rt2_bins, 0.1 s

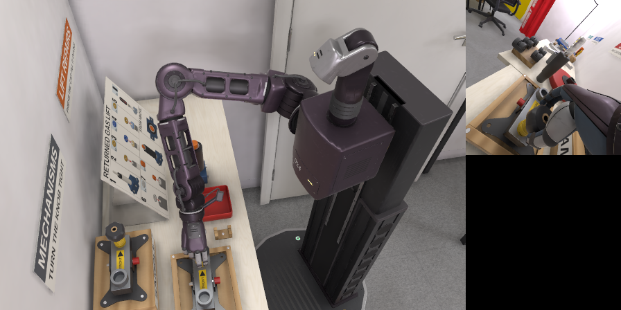R 416 -2 132, 1 0 -100, 29 96 0, 51, tips 14 7 105, 20 72 106, 5 68 105, -8 34 56, -18 33 50. Base. Camera 541 494 1190, -25 -57 -78, -91 42 -1

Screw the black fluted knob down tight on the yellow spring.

0 128 128 128 128 128 128 105 128 128 128 128 126 128 128 127 128 128 128 128 128 128 128 128 128 128
